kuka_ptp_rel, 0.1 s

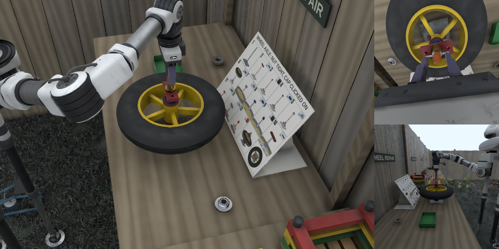R joints 53 111 -81 103 -68 94 -129, 713 23 1067, 0 1 -100, -4 100 1, 40. Torso joints 640. Base. Camera 578 -919 1823, 14 69 -71, 98 -19 1

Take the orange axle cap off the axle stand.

PTP_REL {A1 0.04, A2 -0.12, A3 -0.12, A4 0.16, A5 -0.12, A6 -0.13, A7 0.06}
